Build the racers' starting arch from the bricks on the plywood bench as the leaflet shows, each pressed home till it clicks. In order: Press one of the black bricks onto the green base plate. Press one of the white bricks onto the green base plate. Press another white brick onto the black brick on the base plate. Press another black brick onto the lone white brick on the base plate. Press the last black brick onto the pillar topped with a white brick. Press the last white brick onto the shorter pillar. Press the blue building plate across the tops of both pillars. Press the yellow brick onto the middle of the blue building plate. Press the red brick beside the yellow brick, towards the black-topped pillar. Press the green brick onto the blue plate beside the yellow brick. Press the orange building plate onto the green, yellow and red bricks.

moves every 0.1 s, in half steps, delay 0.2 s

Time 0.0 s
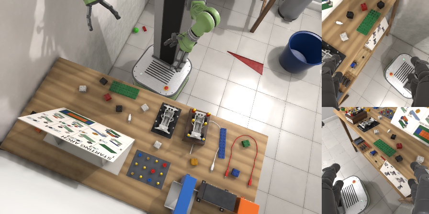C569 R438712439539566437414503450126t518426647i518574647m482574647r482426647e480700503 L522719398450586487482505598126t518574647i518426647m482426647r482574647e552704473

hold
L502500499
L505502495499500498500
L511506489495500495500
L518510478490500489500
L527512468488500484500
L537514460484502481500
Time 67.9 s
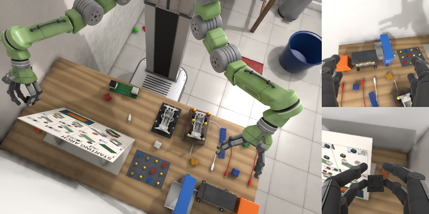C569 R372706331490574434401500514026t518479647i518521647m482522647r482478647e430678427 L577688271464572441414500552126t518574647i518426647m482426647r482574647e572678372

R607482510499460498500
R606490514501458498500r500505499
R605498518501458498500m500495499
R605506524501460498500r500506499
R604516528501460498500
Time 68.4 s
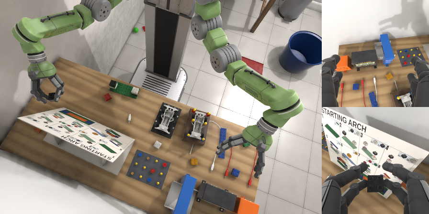C569 R401699333513574434402500479026t518479647i518521647m482522646r482478646e438677431 L577688271464572441414500552126t518574647i518426647m482426647r482574647e572678372

R601522533501460498500m500494499
R600528537501460498500
R597538540501460498500r500506498
R594544544501460498500
R589550546499462498500m500493498
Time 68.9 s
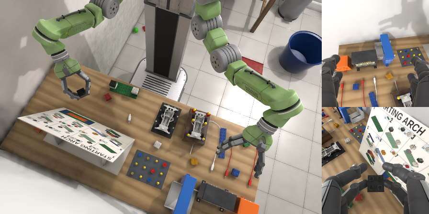C569 R429703340535575443415499447026t518479647i518521647m482522647r482478647e446680438 L577688271464572441414500552126t518574647i518426647m482426647r482574647e572678372

R586554550499462498500
R584558551501464498500r500506498
R580562550501466498500r500507498
R574568549501468498500
R570572548501470498500
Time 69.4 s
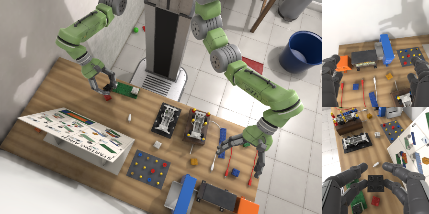C569 R453716352552574458438499422026t518479647i518521647m482522647r482478647e454686447 L577688271464572441414500552126t518574647i518426647m482426647r482574647e572678372

R566576549501472498500m500492498
R560576547500474500500
R550572538500478500500
R538566529501482498500
R520552518501490498500
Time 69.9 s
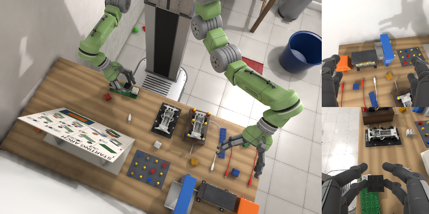C569 R472736365561574474461499408026t518479647i518521647m482522647r482478646e458692455 L577688271464572441414500552126t518574647i518426647m482426647r482574647e572678371

R508540510500496500500
R503520505m500492497r500508498
hold
hold
hold
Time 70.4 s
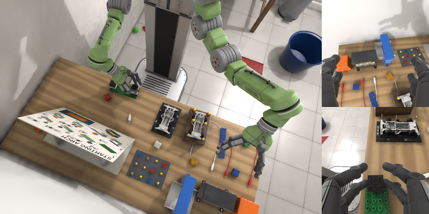C569 R478749369564574480469500405026t518479647i518521647m482522647r482478646e458695457 L577688271464572441414500552126t518574647i518426647m482426647r482574647e572678371

R498500501m500492498
hold
R500500500
R501504498m500491498r500509498
R501506498500498500500
R500506500
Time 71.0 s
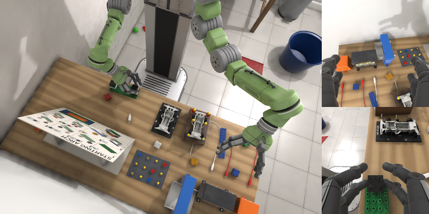C569 R478749369564574479469500405026t518479647i518521647m482522646r482478647e458695456 L577688271464572441414500552126t518574647i518426647m482426647r482574647e572678371

R500504500
R500502500
hold
R501500504
R500500506
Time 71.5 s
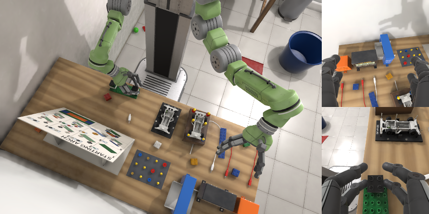C569 R479750368564574480470500405026t518479647i518521647m482521647r482478647e458696455 L577688271464572441414500552126t518574647i518426647m482426647r482574647e572678371

R497500505
R495502503t500495500i500506500m500497498r500504498
R498502499t500489500i500511500m500504499r500497499
R502502501t500489500i500511500m500507499r500494499
Rm500508499r500492499
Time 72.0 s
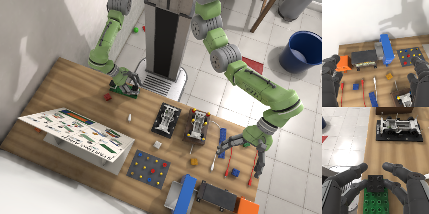C569 R479751369564574480470500405028t518478647i518522647m482522647r482478647e458696455 L577688271464572441414500552126t518574647i518426647m482426647r482574647e572678371

R499500502m500508500r500492500
R499500502m500506501r500494501
hold
hold
R499476502r500499500
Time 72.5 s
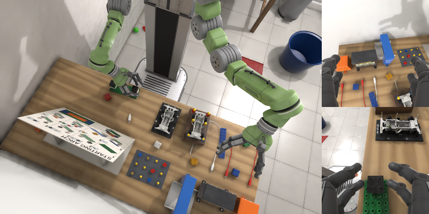C569 R479751368564574480470500405050t518467647i518533647m482531646r482469646e458696455 L577688271464572441414500552126t518574647i518426647m482426647r482574647e572678371

R500458506500502500500
R503466519
R508486533
R509498537
R507504535
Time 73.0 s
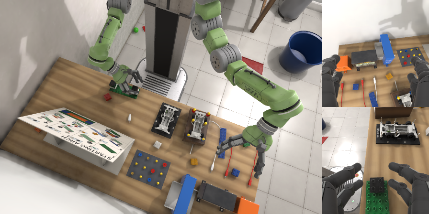C569 R479745370563574479469500405050t518467647i518533647m482533647r482467647e458694458 L577688271464572441414500552126t518574647i518426647m482426647r482574647e572678371

R505508522
R502512509
R499516502
R499520502
R499528504
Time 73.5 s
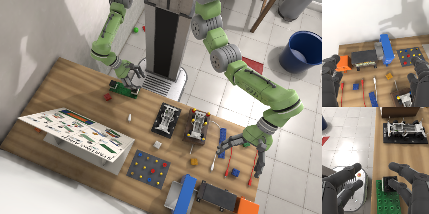C569 R481747376564574479469500405050t518467647i518533647m482533646r482467647e460694464 L577688272464572441414500552126t518574647i518426647m482426647r482574647e572678371

R499530504
R500530508m500505503
Rm500507504
Rm500508505
Rm500509505
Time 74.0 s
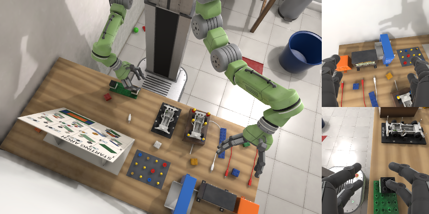C569 R481748375563574477469497405050t518467647i518533647m482528643r482467647e460695463 L577688272464572440414500552126t518574647i518426647m482426647r482574647e572678371

R499528510m500510505
R500532506m500512505
R501536504m500513505
R500538506m500515506
Rm500518506
Rm500520506
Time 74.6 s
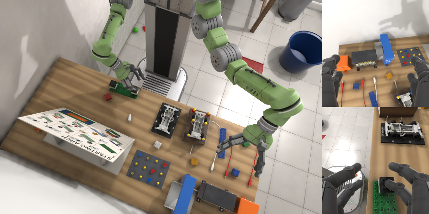C569 R481748374563574476469495405050t518467647i518533647m482526644r482467647e460695463 L577688272464572440414500552126t518574647i518426647m482426647r482574647e572678371

Rm500522506
R501534511m500524506 L492502498t500497500i500503500m500503500r500497500
R501512513m500526506 L481514501t500492500i500509500m500508500r500492500
R500490515m500526505 L467528508t500488500i500512500m500512500r500488500
R500482506m500523503 L449544513502500499500t500489500i500511500m500511500r500489500
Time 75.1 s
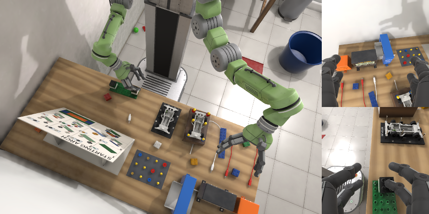C569 R481748375563574476469495405050t518467647i518533647m482527645r482467647e460695463 L577688273464572440414500552126t518572647i518428647m482428647r482572647e572679372

R499476498m500510500e498500493 L435554520502500499500t500492500i500511500m500511500r500489500e481518516
R489476487501504498500m500490498 L428562528502500499500t500494500i500511500m500511500r500489500
R480478476501510498500m500484497e499498489 L424568536t500495500i500511500m500511500r500489500e459556547
R468474456501516498500m500486497 L422568535501500498500t500495500i500511500m500511500r500489500
R458470439501520498500 L421568531502500499500t500493500i500511500m500511500r500489500
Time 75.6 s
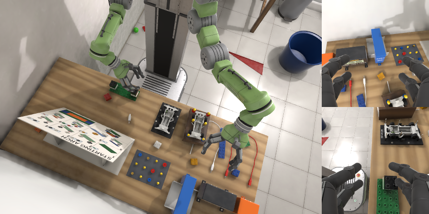C569 R479743374563574478467499406050t518467647i518533647m482544649r482467647e460694463 L561702277465573442414500552095t518557647i518446647m482446647r482554647e564687379

R449466426500524500500m500497500 L420570528502500499500t500492500i500511500m500511500r500489500
R441466424500528500500 L422574529502500499500t500491500i500512500m500512500r500489500
R439462426498528499500m500499500 L422570529502500499500t500491500i500505500m500510500r500495500
R436462431498528499500 L423568531502500499500t500491500i500505500m500505500r500495500
R430460436498530501500 L423568531t500492500i500504500m500503500r500496500
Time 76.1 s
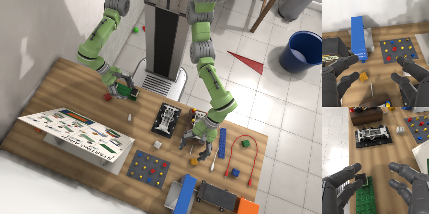C569 R467735355558574465448501415050t518467647i518533647m482534647r482467647e456693451 L540722285467575443414501551067t518546647i518462647m482462647r482538647e554699392

R427460441498530501500 L423570531502500501500t500498499i500506499m500505499r500495499
R421460448498530499500 L421570531502500499500t500487498i500522495m500521495r500478495
R417462453498530499500 L424570529502500499500t500496500i500501500m500501500r500499500
R413462460498530499500 L431562525t500491499i500508499m500508499r500491499
R411462470499530502500 L444550522502500501500t500502501i500490502m500489502r500510502
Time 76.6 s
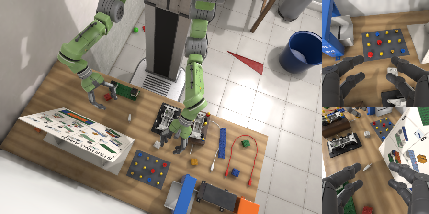C569 R446724338547573450427501431050t518467647i518533647m482533647r482467647e450689439 L519741292468577445414501551040t518532646i518476645m482476645r482525645e549705402

R407460475499530502500 L457538520
R408462482498530501500 L471526515i500492501m500492501
R406462487498530499500 L485514509500500500500
R407464490498528499500 Lr500501500
R417468492498524501500
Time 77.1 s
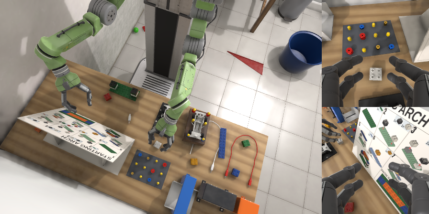C569 R421714330532572439411501454050t518467647i518533647m482533647r482467647e443685432 L507752297468578446414500551048t518533647i518468647m482468647r482532647e547708406

R429472496499520502500
R447478498499516502500
R465484501499512502500
R483492502
hold
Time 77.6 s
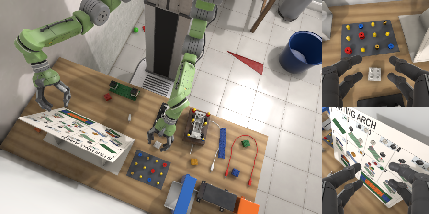C569 R401707328520572434404500471050t518467647i518533647m482533647r482467647e436681428 L507752297468578446414500551049t518533647i518467647m482467647r482533647e546708406

R501500502
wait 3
L502500501
hold
hold
L502498501
hold
hold
L497512495
L494526490
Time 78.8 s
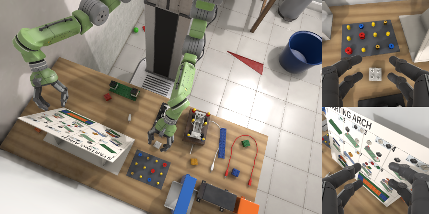C569 R400706328519572433404500473050t518467647i518533647m482533647r482467647e435681428 L507752297468578446414500551049t518533647i518467647m482467647r482533647e546708406

L496534493
L501534498t500497500i500503500m500503500r500497500
L502526501t500491500i500508500m500508500r500492500
L501520502t500497500i500502500m500502500r500498500
L501512502t500490498i500514497m500514497r500486497
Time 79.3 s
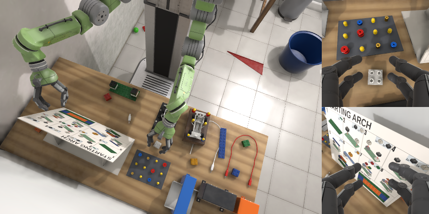C569 R400706328519572433404500473050t518467647i518533647m482533647r482467647e435681428 L506759295468578446414500551048t518532647i518468647m482468647r482533647e546709404

L501506502t500497500i500502500m500502500r500498500
L501502502t500495500i500504500m500504500r500496500
Lt500496499i500506499m500506499r500494499
L499500502t500483494i500524491m500525491r500475491
Lt500475488i500536482m500537482r500463482
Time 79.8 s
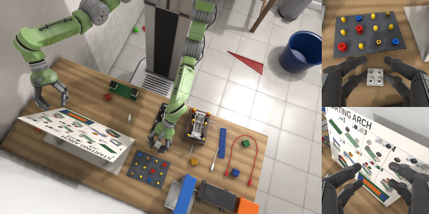C569 R400706328519572433404500473050t518467647i518533647m482533647r482467647e435681428 L506762295468578446414500551030t518523646i518476646m482476646r482524646e546710404

Lt500483493i500524489m500530486r500469486
Lt500513505i500483507m500499501r500500501
L501496502t500514505i500481508
L501482502
L499464504500502500500t500505502i500492503m500501501r500499501
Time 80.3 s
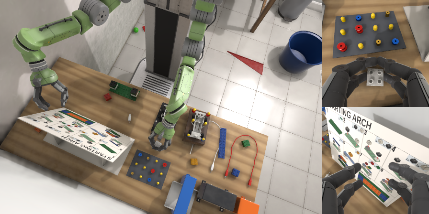C569 R400706328519572433404500473050t518467647i518533647m482533647r482467647e435681428 L506763295468578446414500551000t518509642i518496640m482479646r482521646e546710404

L487444517500508500500t500501501
L474434535500516500500m500502500r500498500
L461438552500526500500m500503499
L451450566500532500500r500497499
L446468572502536501500m500503499
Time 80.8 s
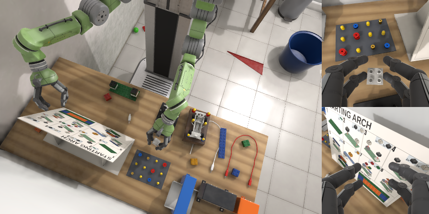C569 R400706328519572433404500473050t518467647i518533647m482533647r482467647e435681428 L503752299465578447417500556026t518521647i518479647m482477648r482523648e546708406

L443484574502538501500m500503499
L443494576500538500500r500497499
L443498576499538502500m500504499r500496498
L443498574501538502500
L445500574502538501500
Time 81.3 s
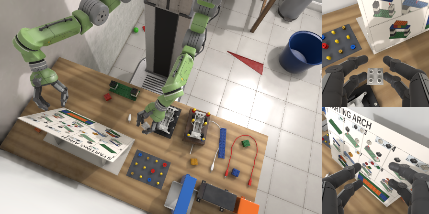C569 R400706328519572433404500473050t518467647i518533647m482533647r482467647e435681428 L489745318451578461439501579026t518521647i518479647m482478647r482523647e547707414

L444500576502538501500
L444500576502538501500r500496499
L444500576499538502500m500505498
L444500576499538502500r500495499
L444500576502538501500
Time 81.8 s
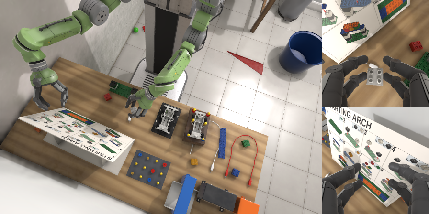C569 R400706328519572433404500473050t518467647i518533647m482533647r482467647e435681428 L473744338441578480469501595026t518521647i518479647m482478647r482522647e548706417

L445498574502536501500
L445500574502536501500m500505499
L445500574502538501500
L445498574500538500500r500494499
L447498573499536502500
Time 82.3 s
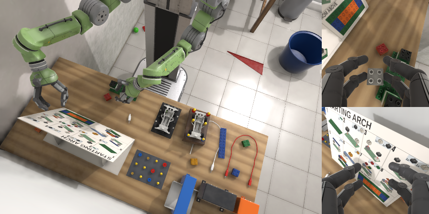C569 R400706328519572433404500473050t518467647i518533647m482533647r482467647e435681428 L458745359438578501502500600026t518521647i518479647m482478646r482522647e547706417

L454502564501532502500m500506499
L463508554502526501500r500494498
L476518535502518501500m500506498
L489524518
L498516508500502500500m500507498r500494498
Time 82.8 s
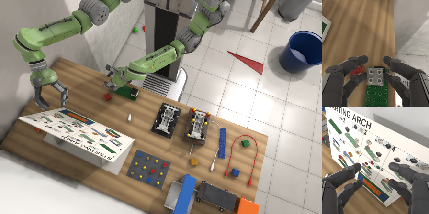C569 R399706328519572433404500473050t518467647i518533647m482533647r482467647e435681428 L444745377441578520532500595026t518521647i518479647m482478647r482522647e541706413

hold
L502500501r500493498
hold
hold
R502498501 L504500499499502502500m500507498
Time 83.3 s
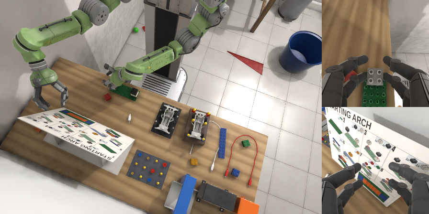C569 R399706328519572433404500473050t518467647i518533647m482533647r482467647e435681428 L443749380442578522536500593026t518521647i518479647m482478647r482522647e540706413

L506504500501504502500
L506506502
L504506501m500508498
L502504501
L500502500r500492498
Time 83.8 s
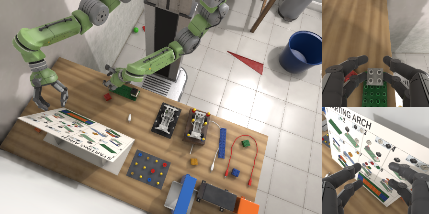C569 R399706328519572433404500473050t518467647i518533647m482533647r482467647e435681428 L443750379441577524537500593026t518521647i518479647m482478647r482522647e540707413

L501502504
L502502507
L505502503
L506502500t500503500i500497500m500505498r500495498
L504504501t500508500i500492500m500498499r500502499
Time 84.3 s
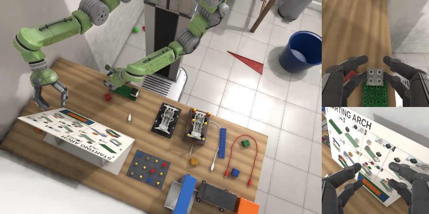C569 R399706328519572433404500473050t518467647i518533647m482533647r482467647e435681428 L443750379441577524537500593026t518521647i518479647m482478647r482522647e540707413

L501504502t500511500i500489500m500493499r500507499
L499504502m500492500r500509500
Lm500492500r500509500
Lm500494501r500506501
hold
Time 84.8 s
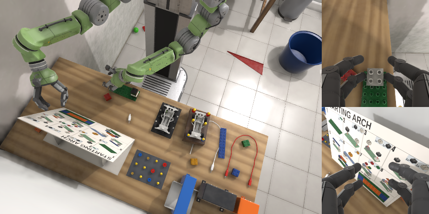C569 R399706328519572433404500473050t518467647i518533647m482533647r482467647e435681428 L443751379441577524537500593046t518531647i518469647m482473646r482527646e540707413

hold
L501476502
L503456505
L510466517
L516486531
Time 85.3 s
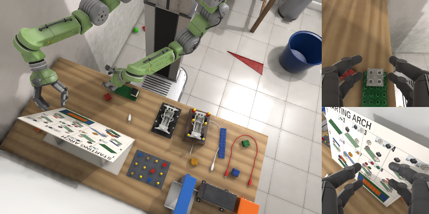C569 R399706328519572433404500473050t518467647i518533647m482533647r482467647e435681428 L443749379441577524537500593049t518533647i518467647m482467647r482533647e540706413

L517498536
L516504531
L511508520
L504510507
L500516500
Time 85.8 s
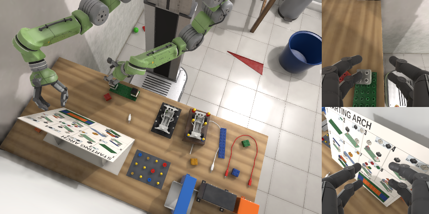C569 R400706328519572433404500473050t518467647i518533647m482533647r482467647e435681428 L446745386441577524537500593049t518533647i518467647m482467647r482533647e545706417

L500522500
L503528503
L503532503m500497501
L503532505m500496502
Lm500494503
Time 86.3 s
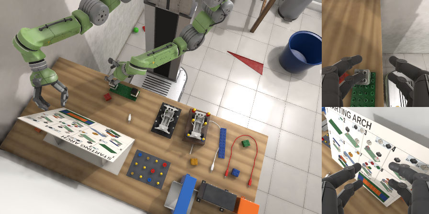C569 R400706328519572433404500473050t518467647i518533647m482533647r482467647e435681428 L446748386440577523537501593049t518533647i518467647m482470645r482533647e546706417

Lm500493504
Lm500492505
L507524506m500491505
L507508506m500490506
L507490506m500489505
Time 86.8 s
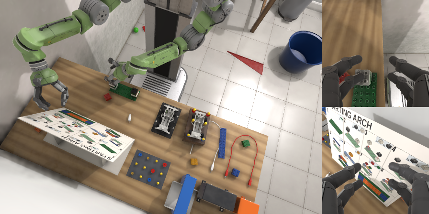C569 R400706328519572433404500473050t518467647i518533647m482533647r482467647e435681428 L446748386440577521537503593049t518533647i518467647m482471644r482533647e546707418

L503480503m500490504
L500474500m500494501
L502466501m500503498
L503458503m500506497
L503472503
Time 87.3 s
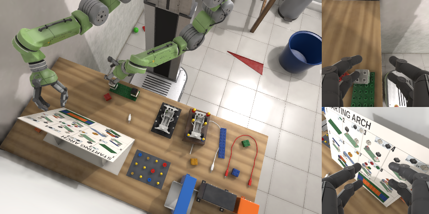C569 R399706328519572433404500473050t518467647i518533647m482533647r482467647e435681428 L447744387441577524537500593049t518533647i518467647m482461649r482533647e546706417

L501490502
hold
hold
Lt500501500i500499500
Lt500506502i500494502m500494502r500506502
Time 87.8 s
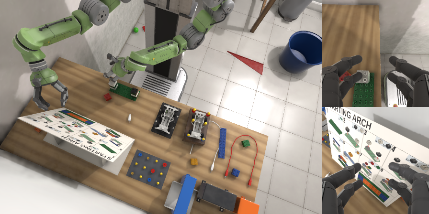C569 R399706328519572433404500473050t518467647i518533647m482533647r482467647e435681428 L447739387441577524537500593049t518533647i518467647m482467647r482533647e545704417

Lt500518503i500481503m500481503r500519503
Lt500531502i500468501m500468501r500532501
Lt500534498i500466498m500466498r500534498
Lt500522497r500524497
L502498501t500512497i500488497
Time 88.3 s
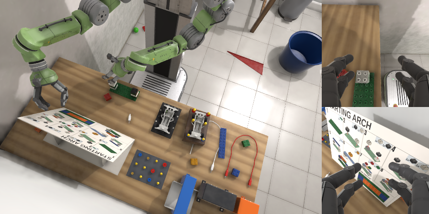C569 R399706328519572433404500473050t518467647i518533647m482533647r482467647e435681428 L447739387441577524537500593097t518557650i518444650m482443650r482556650e545704417

Lt500504499
hold
hold
L510494484499496498500t500496500i500503500m500502500r500497500
L522488464499490496500t500490500i500508500m500508500r500492500
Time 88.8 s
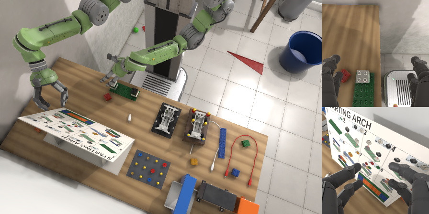C569 R399706328519572433404500473050t518467647i518533647m482533647r482467647e435681428 L447739387441577524537500593126t518575647i518426647m482427647r482574647e545704417

L531484444497482495500t500488500i500512500m500511500r500489500
L539486430496478493500t500490499i500511499m500511499r500490499
L547486417496474491500t500493499i500511499m500510499r500490499
L553486411499472489500t500494500i500511500m500511500r500489500
L555486409499470487500t500495500i500513500m500512500r500488500
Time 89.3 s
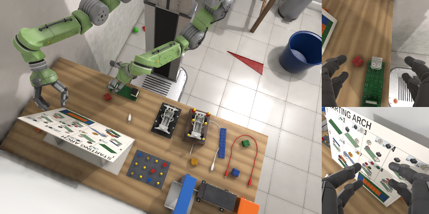C569 R399706328519572433404500473050t518467647i518533647m482533647r482467647e435681428 L454736373442581514524500597105t518561647i518440647m482439647r482561647e545702416

L557488410499470487500t500494500i500513498m500512500r500488500
L557488412497470487500t500493500i500512494m500512495r500488496
L561490413499470487500t500492500i500513488m500512490r500488491
L564490416499468487500t500491500i500513486m500513485r500487485
L568490417499468487500t500491496i500504493m500510488r500489487
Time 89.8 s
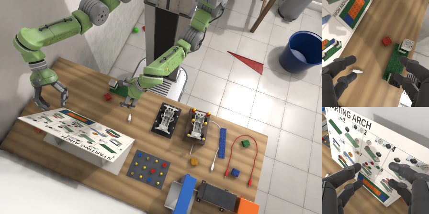C569 R399706328519572433404500473050t518467647i518533647m482533647r482467647e435681428 L469733348450586499497499600076t518551647i518459643m482458644r482543645e543699411

L571490422501468488500t500491492i500503495m500504493r500497493e494492467
L574492424501468488500t500491489i500502498m500502498r500498498e495492465
L579492430504468486500t500489489i500499500e499490465
L582492433504466486500t500489497i500507498m500509497r500490497
L587496438504466486500t500503503i500501500m500501500r500499500
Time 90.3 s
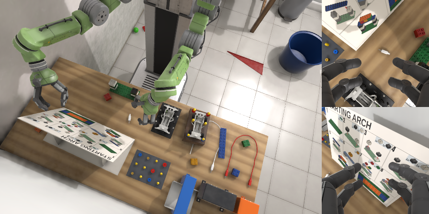C569 R400706328519572433404500473050t518467647i518533647m482533647r482467647e435681428 L488731325461591488468499595051t518536637i518469631m482469631r482531631e542696402

L592496444505468489500t500502499i500501499r500501500
L596494451505468489500t500500494
L598494458505466489500t500494496i500508497m500507498r500493497
L601496463507466489500t500501499i500499500m500499500r500501500
L603498470509468490500t500499499i500503499m500502499r500497499
